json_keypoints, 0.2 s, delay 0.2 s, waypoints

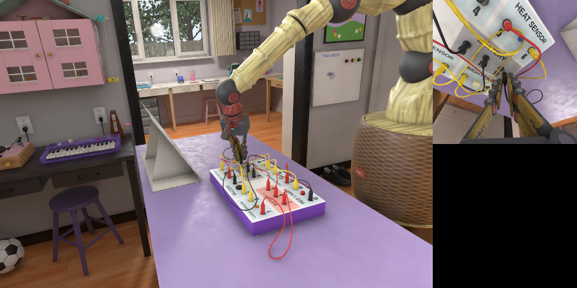R 630 -89 99, -18 -34 -92, 86 -51 2, 10. Base. Camera 799 846 490, -8 -94 -34, -99 10 -6
{"arm": {"points": [652.4, -47.9, 209.0, 617.3, -81.5, 98.2, 643.4, -97.0, 98.8]}, "base": [0.0, 0.0, 0.000]}

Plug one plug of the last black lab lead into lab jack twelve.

{"arm": {"points": [653.0, -46.7, 209.1, 620.0, -81.4, 98.4, 642.2, -94.5, 98.9]}, "base": [0.0, 0.7, 0.000]}
